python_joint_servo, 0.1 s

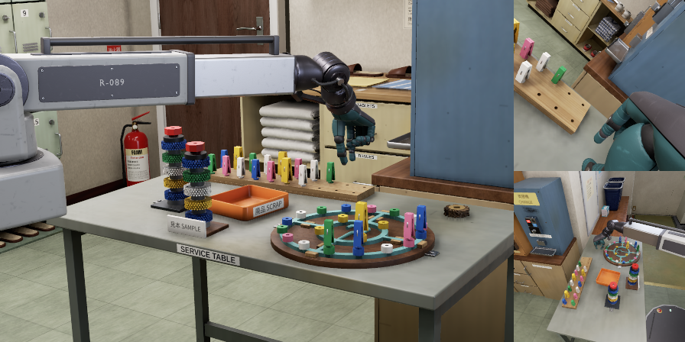R joints 12 87 198 19 -56 -36, 810 -99 124, -2 -2 -100, 96 29 -2, 8, tips 15 29 122, 15 67 123, 6 36 87, -8 31 78, -19 32 70. Torso joints 666. Base. Camera -477 -1365 542, 61 75 -24, 77 -63 -3
arm.servo_j([0.212, 1.513, 0.198, 0.338, -0.976, -0.621])
arm.gripper.move(0.008)
arm.move_thumb(0.015, 0.029, 0.122)
arm.move_index(0.015, 0.067, 0.123)
arm.move_middle(0.006, 0.036, 0.087)
arm.move_ring(-0.008, 0.031, 0.078)
arm.move_little(-0.019, 0.032, 0.070)
torso.move(0.666)
base.move(0.000, 0.000, 0.000)

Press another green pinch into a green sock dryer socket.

arm.servo_j([0.144, 1.511, 0.213, 0.316, -0.949, -0.547])
arm.move_thumb(0.015, 0.028, 0.122)
arm.move_middle(0.006, 0.036, 0.086)
arm.move_little(-0.018, 0.032, 0.071)
